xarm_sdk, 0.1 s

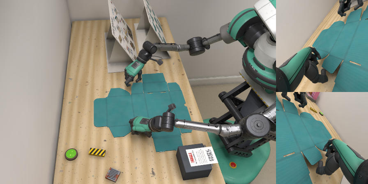R 668 -233 24, 12 4 -99, 90 43 12, 24, tips 16 20 106, 16 74 108, 6 44 75, -10 40 66, -21 39 60. L 723 74 25, 9 -9 -99, -70 71 -13, 24, tips 16 -20 106, 16 -74 108, 6 -44 74, -10 -40 66, -21 -39 59. Base. Camera 938 700 1001, -21 -65 -73, -96 29 2
right.set_servo_cartesian([667.5, -233.5, 24.1, 173.0, 0.8, 115.3])
right.set_gripper_position(211)
right.move_thumb(16.0, 20.2, 105.5)
right.move_index(16.3, 74.4, 107.8)
right.move_middle(6.2, 43.7, 74.6)
right.move_ring(-10.0, 40.0, 65.8)
right.move_little(-20.9, 39.3, 59.6)
left.set_servo_cartesian([723.2, 74.1, 25.0, -172.4, 0.1, -135.4])
left.set_gripper_position(217)
left.move_thumb(15.7, -19.7, 105.8)
left.move_index(16.3, -74.4, 107.8)
left.move_middle(6.2, -43.9, 73.8)
left.move_ring(-10.1, -40.2, 65.8)
left.move_little(-21.0, -38.9, 59.3)
base.move(0.0, 0.0, 0.0)

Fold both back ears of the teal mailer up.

right.set_servo_cartesian([671.3, -208.7, 40.7, 173.0, 0.8, 114.8])
right.set_gripper_position(184)
right.move_thumb(22.1, 23.7, 104.5)
right.move_index(16.1, 74.5, 107.8)
right.move_middle(6.2, 43.7, 74.7)
right.move_ring(-10.2, 40.2, 66.3)
right.move_little(-20.4, 39.3, 59.9)
left.set_servo_cartesian([718.6, 48.4, 41.6, -172.4, -0.1, -135.3])
left.set_gripper_position(205)
left.move_thumb(22.6, -20.9, 104.7)
left.move_index(16.1, -74.5, 107.8)
left.move_middle(6.2, -43.9, 73.7)
left.move_ring(-10.2, -40.6, 66.2)
left.move_little(-20.6, -38.9, 59.6)
base.move(0.1, 0.1, 0.0)
